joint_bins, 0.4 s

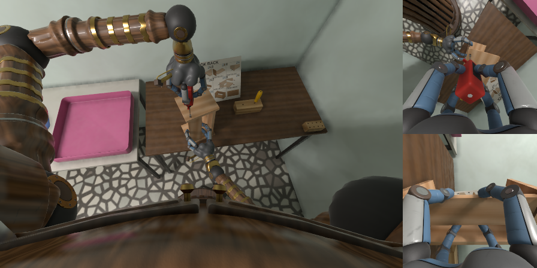R joints -35 -17 -2 80 23 28 24, 542 48 168, 90 44 -1, 32 -64 70, 99, tips 0 -62 178, 51 -13 176, -10 56 177, -57 10 177. L joints 37 83 -90 122 84 -94 -7, 538 66 518, -1 0 -100, 5 100 0, 35, tips 0 27 178, 27 -1 177, -1 -27 178, -27 1 178. Torso joints 614. Base. Camera 96 2 1077, 42 1 -91, 2 -100 0

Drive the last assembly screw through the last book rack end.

128 128 128 128 128 128 128 109 128 128 128 128 128 128 128 128 128 128 128 128 128 128 128 128 128 128 128 26 128 128 127 128 128 128 128 128 128 128 128 127 128 128 128 128
